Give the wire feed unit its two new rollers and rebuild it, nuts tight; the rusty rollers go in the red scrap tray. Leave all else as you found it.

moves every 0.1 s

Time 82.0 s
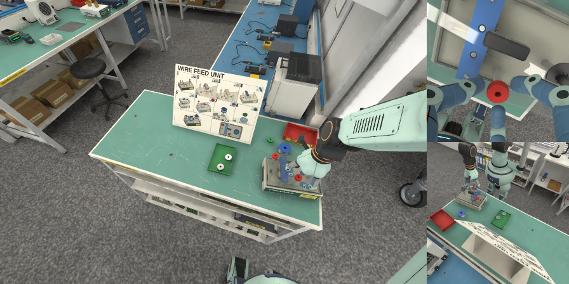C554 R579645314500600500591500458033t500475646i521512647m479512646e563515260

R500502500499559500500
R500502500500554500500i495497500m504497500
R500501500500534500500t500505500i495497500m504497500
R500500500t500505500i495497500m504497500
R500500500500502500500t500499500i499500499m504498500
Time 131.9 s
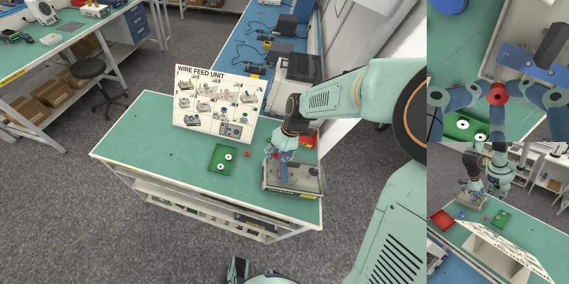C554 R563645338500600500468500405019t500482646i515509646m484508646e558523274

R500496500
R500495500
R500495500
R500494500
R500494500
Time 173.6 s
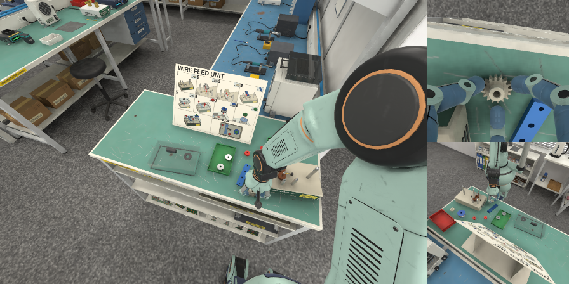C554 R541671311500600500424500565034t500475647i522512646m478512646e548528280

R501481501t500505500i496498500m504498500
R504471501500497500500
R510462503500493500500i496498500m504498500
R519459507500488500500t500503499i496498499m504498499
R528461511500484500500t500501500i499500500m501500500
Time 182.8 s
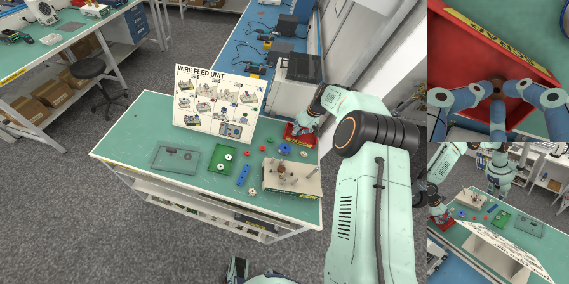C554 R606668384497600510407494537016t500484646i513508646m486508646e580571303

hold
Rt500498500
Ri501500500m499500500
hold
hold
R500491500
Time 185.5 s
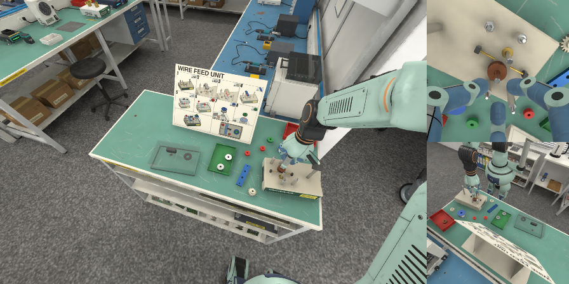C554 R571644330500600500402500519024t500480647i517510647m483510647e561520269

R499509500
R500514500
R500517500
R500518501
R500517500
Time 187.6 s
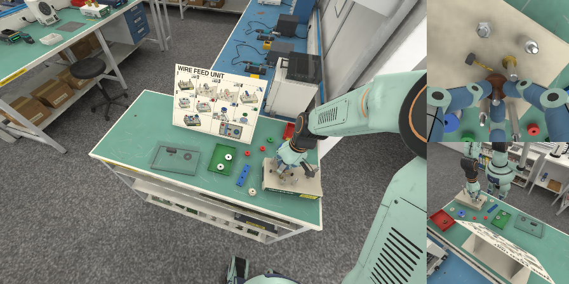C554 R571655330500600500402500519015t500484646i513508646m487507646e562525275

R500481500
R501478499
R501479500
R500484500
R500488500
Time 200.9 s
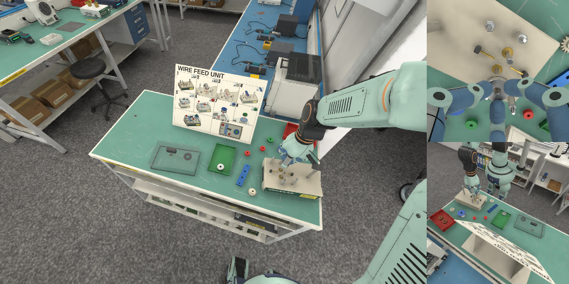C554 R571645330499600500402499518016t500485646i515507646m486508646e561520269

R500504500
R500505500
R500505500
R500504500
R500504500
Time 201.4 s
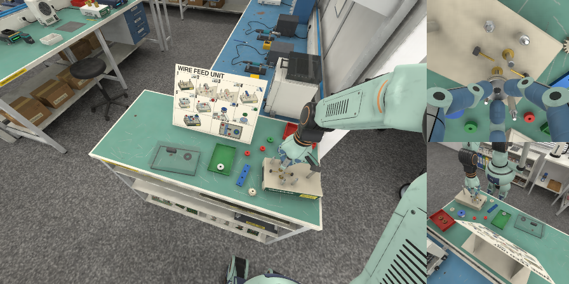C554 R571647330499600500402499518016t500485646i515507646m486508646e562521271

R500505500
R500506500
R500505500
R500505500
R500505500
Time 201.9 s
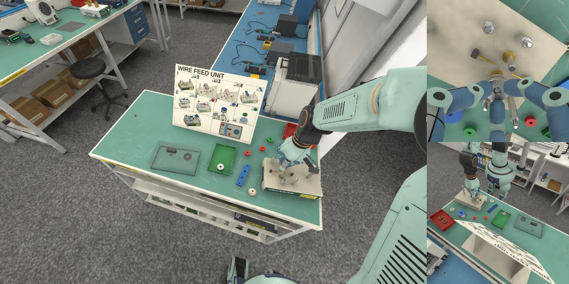C554 R571650330499600500402499518016t500485646i515507646m486508646e562523272

R500505500
R500504500
R500504500
R500505500
R500506500
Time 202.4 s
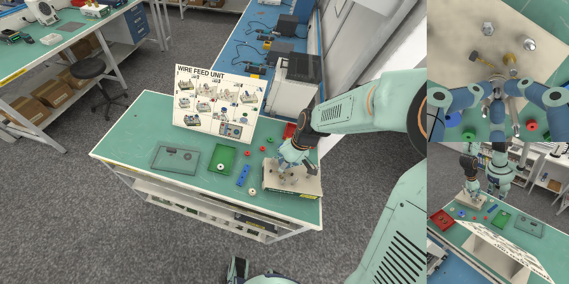C554 R571653330499600500402499518016t500485646i515507646m486508646e562524274

R500505500
R500504500
R500505500
R500505500
R500505500
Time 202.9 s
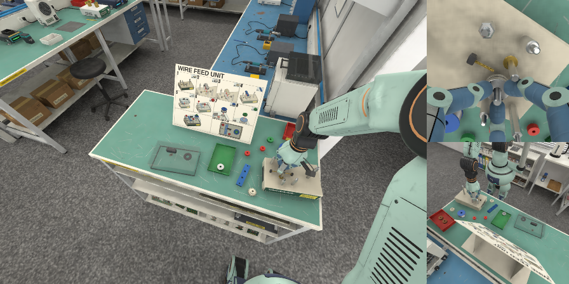C554 R571656330499600500402499518016t500485646i515507646m486508646e562525276

R500504500
R500503500
hold
hold
R500500500
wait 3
Ri490495495m510495495
Rt500503498i494498497m506497497
Rt500497500i500501500m500501500
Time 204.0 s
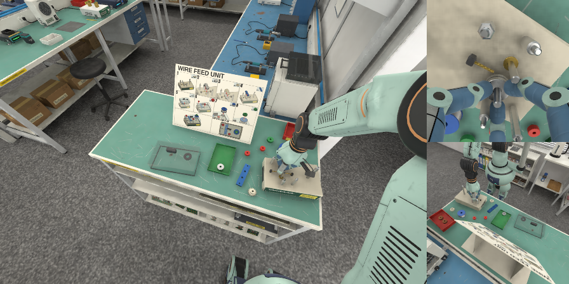C554 R571656330499600500402499518016t500485646i515507646m486508646e563526276

Rt500495501i503503501m497502501
Rt500494502m496503501
hold
Rm498501500
hold
Rt500500499
hold
Rt500501500
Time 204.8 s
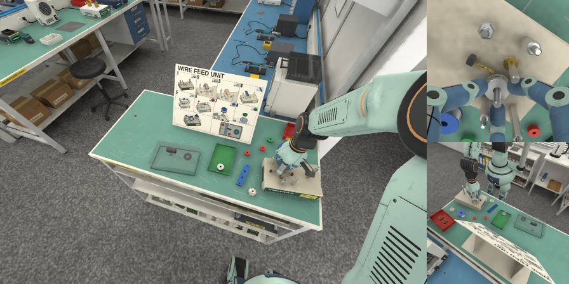C554 R571656330499600500402499518025t500479646i518510647m482510646e563526276

R500497500
R500491500
R499482500
R496470501
R487467502t500498500i501501500m499501500
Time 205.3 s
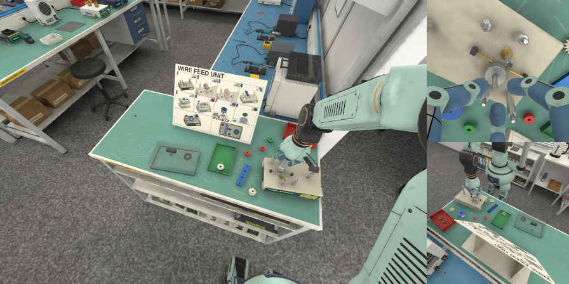C554 R570646330500600500402499518025t500480647i518510647m482510646e561522271

R471474504
R457485507
R450495508
R449503508
R449508507
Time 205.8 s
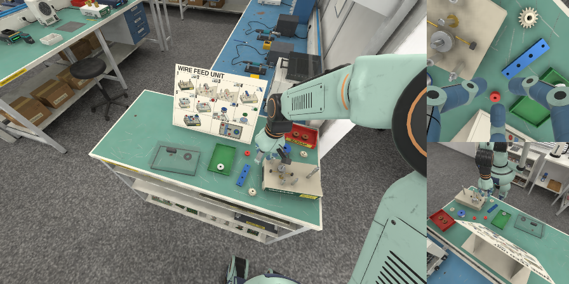C554 R545642334500600500402500518028t500478647i519511647m481511646e552520270

R451511507
R451514507
R452517507
R452520507
R457521507
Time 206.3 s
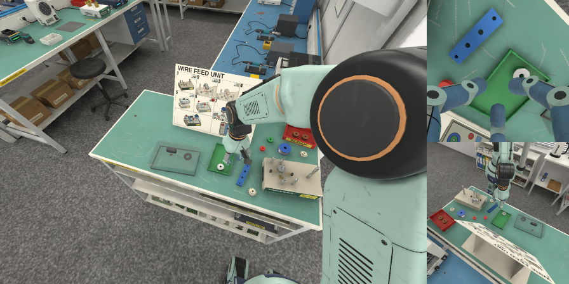C554 R519651338500600500402500518028t500478647i519511647m481511646e540527278

R465522506
R474521504
R486515502
R494510501
R498505500
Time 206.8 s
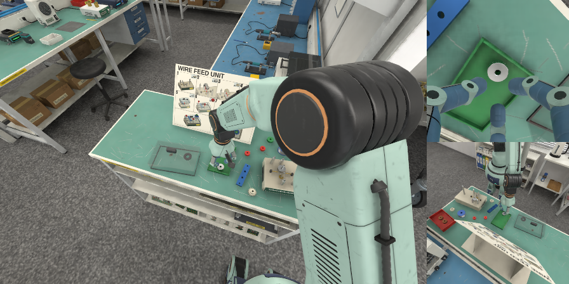C554 R509659340500600500402500518028t500478647i519511647m481511646e533534284

R500503500
hold
hold
hold
R500503498
R501507497
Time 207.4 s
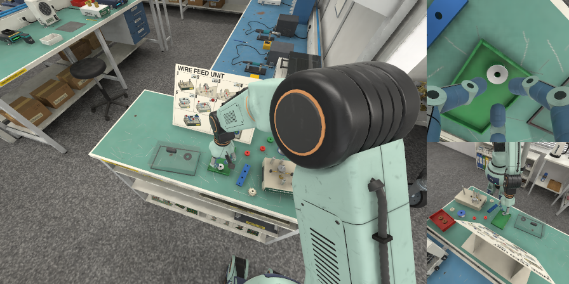C554 R509661339500600500402500518028t500478647i519511647m481511646e533534285

R501510497
R501513498
R501514498
R501513499
R500510500
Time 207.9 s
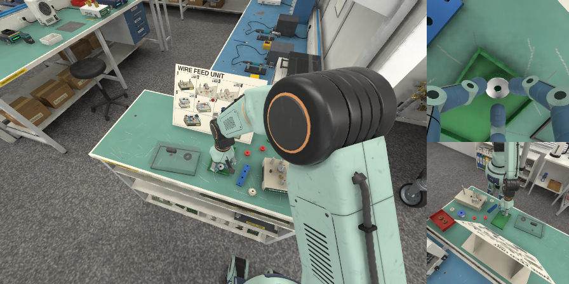C554 R510668338500600500402500518028t500478647i519511647m481511646e532537287

R500507500
hold
R500502500
Rt500506500i496497500m504498500
hold
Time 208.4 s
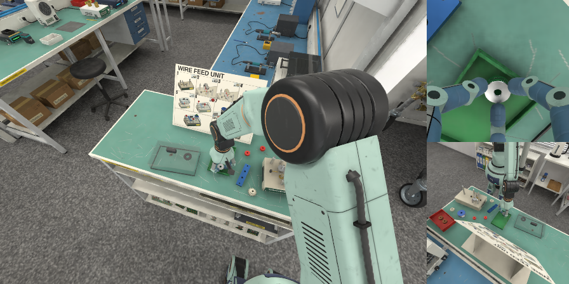C554 R510669338500600500402499518025t500480647i518510647m482511647e532539288

Rt500506500i496497500m504498500
R500500500t500503498i497498498m503498498
Rt500506496i493496496m507495496
hold
Rt500506498i493496497m507496497
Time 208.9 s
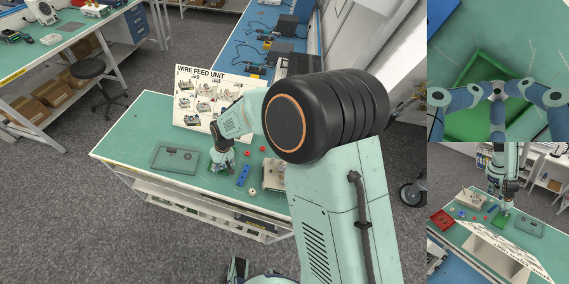C554 R510669339499600500402499518017t500485645i515508645m485508645e532539288

R500497500t500505499i492496497m508496497
R500493500t500506498i491496496
R500489500t500507497i490495495m510495495
R500488500i489494495m511494495
R500491500t500508496i489494494m512494494
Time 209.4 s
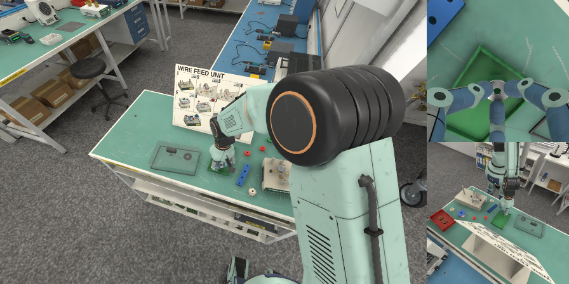C554 R510664339499600500402499518016t500485646i514508646m485508646e533536286

R500495500
hold
hold
hold
R503492499
R507484498
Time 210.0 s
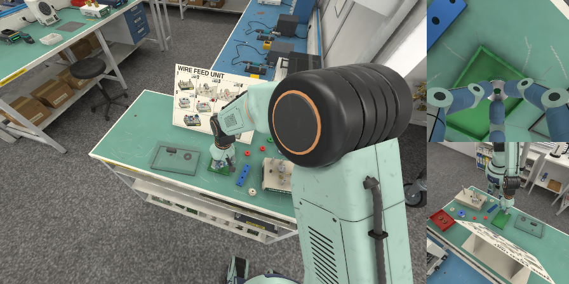C554 R510662338500600500402499518016t500485646i514508646m485508646e533535285

R517479495
R528477492
R537478490
R543480489
R545482488
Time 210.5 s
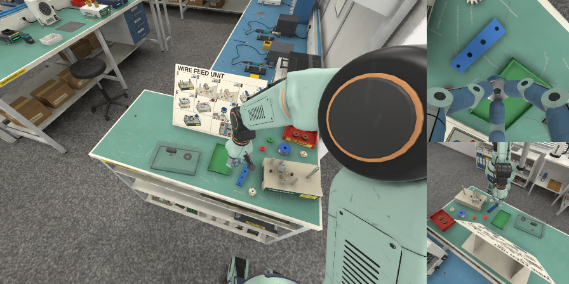C554 R526651334499600501402499518016t500485646i514508646m485508646e543525276

R547484488
R548487487
R548490487
R549491487
R547493488
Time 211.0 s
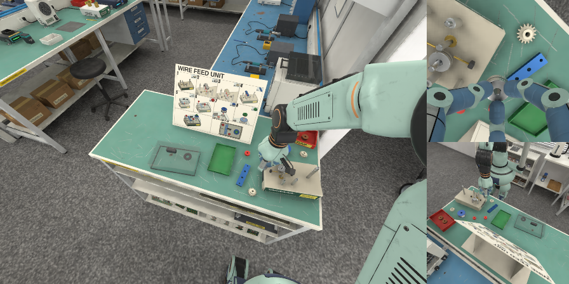C554 R553644326499600501402499518016t500485646i514508646m485508646e555518266

R543496489
R535499491
R524501494
R513503497
R506503498
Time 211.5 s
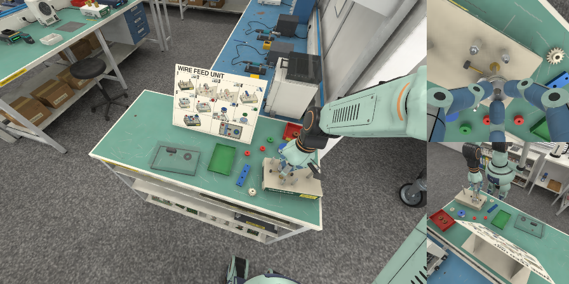C554 R569644322499600500402499518016t500485646i514508646m485508646e560517264

R502502499
hold
hold
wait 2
R500501501
R500502501
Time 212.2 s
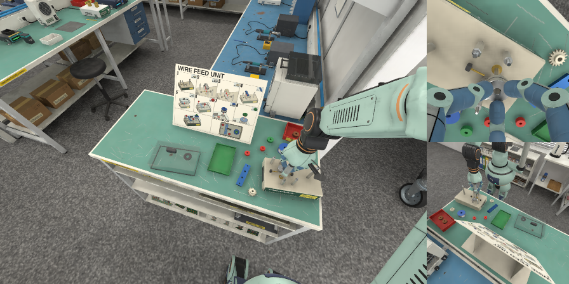C554 R569644322499600500402499518016t500485646i514508646m485508646e560517264

R500504501
R500505500
R500505500
R500505500
R500505500
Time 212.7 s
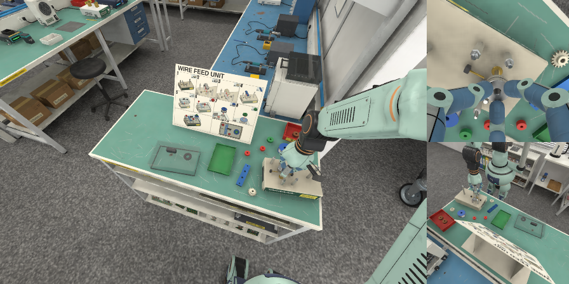C554 R569647322499600500402499518016t500485646i514508646m485508646e561518266

R500504500
R500505500
R500505500
R500505500
R500505501
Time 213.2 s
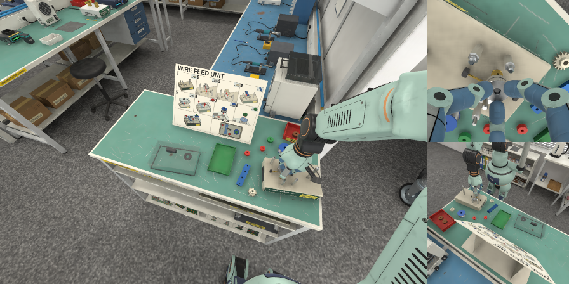C554 R569650322499600500402499518016t500485646i514508646m485508646e561519268

R500505501
R500505501
R500505500
R500505500
R500505500
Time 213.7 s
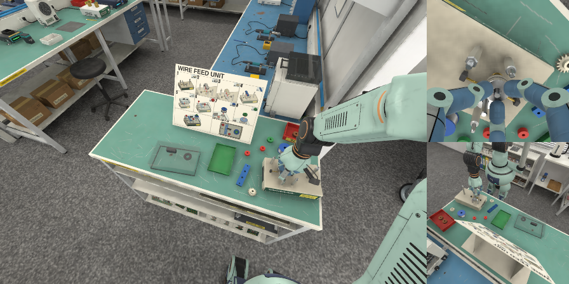C554 R569652322499600500402499518016t500485646i514508646m485508646e561521270

R500505501
R500504501
R500504500
R500505500
R500506500
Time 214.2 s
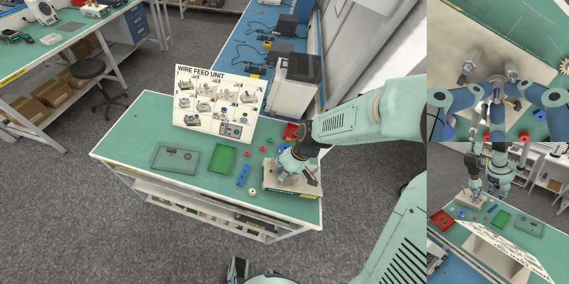C554 R569655322499600500402499518016t500485646i514508646m485508646e562522271

R500505501
R500503501
R500501500
hold
hold
R500500500
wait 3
Rt500507497m511495495
Rt500503499i494497497m506497497
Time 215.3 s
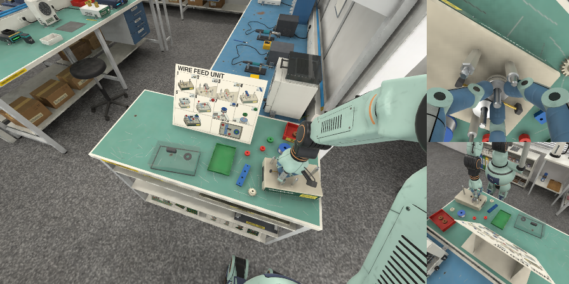C554 R569656322499600500402499518016t500485646i514508646m485508646e562522272

Rt500497500i500500499m501500499
Rt500495501i503502501m498502501
Rt500494501i504503501m497503501
hold
hold
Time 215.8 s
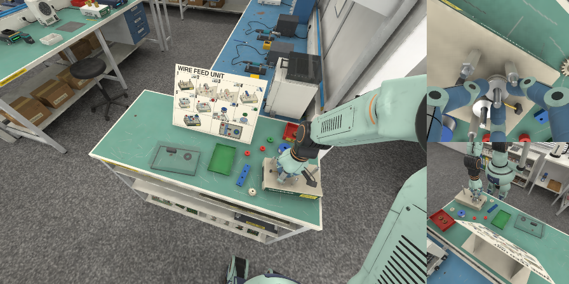C554 R569656322499600500402499518023t500480647i517510647m484509646e562522272

Rt500500501
Rt500501500m497501501
hold
Ri499500500m496501501
R500498501
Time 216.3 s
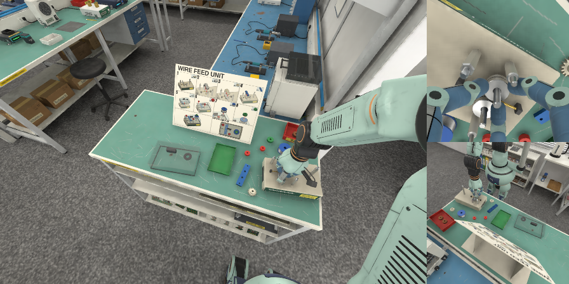C554 R569656322499600500402499518024t500480647i518511647m484510646e562522272

R500491501
R502482501m497501501
R505473504m501500500
R512473511t500495500i504502500m498502500
R525483522
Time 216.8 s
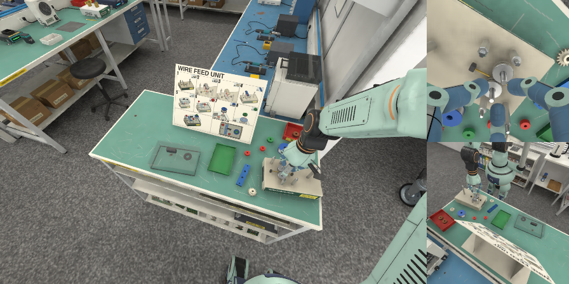C554 R572646325500600500402499518026t500479647i518511647m481511647e562519267

R534495531
R537504534
R537510533
R536514531
R536517531
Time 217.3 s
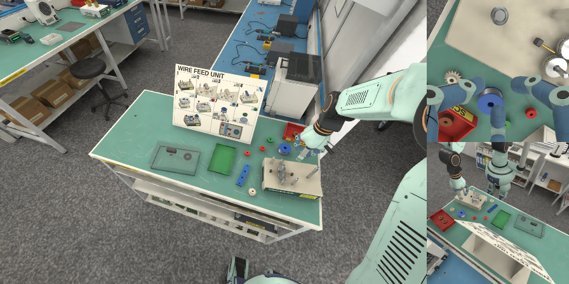C554 R592648342499600499402499518033t500475647i521513647m479512647e571530279

R534520531
R531523528
R524525523
R517522516
R509516508
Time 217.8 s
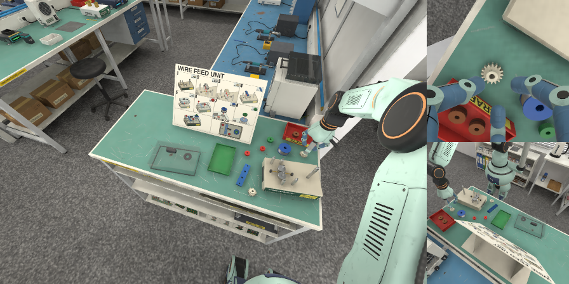C554 R607660355499600499402499518033t500475647i521513647m479512647e580546290

R503510503
R501506501
R500503500
hold
hold
